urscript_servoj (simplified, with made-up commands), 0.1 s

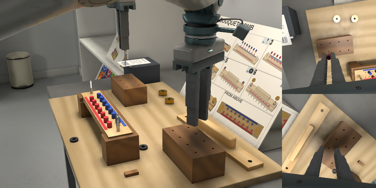R joints 120 41 -125 93 -68 76 -76, 638 -303 118, -2 -1 -100, -88 -47 2, 30. L joints 125 26 -120 93 -59 77 -126, 625 146 190, 0 0 -100, -2 -100 0, 11. Torso joints 622. Camera 273 -921 441, 33 88 -35, 93 -37 -3
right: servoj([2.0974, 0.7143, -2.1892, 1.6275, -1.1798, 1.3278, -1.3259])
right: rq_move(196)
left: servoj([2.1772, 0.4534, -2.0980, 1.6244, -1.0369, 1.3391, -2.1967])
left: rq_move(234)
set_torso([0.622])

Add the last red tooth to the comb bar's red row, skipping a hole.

right: servoj([2.0030, 0.5537, -2.1951, 1.4128, -1.1336, 1.2699, -1.0388])
left: servoj([2.2188, 0.3703, -2.0645, 1.7499, -0.9992, 1.2824, -2.0182])
left: rq_move(255)
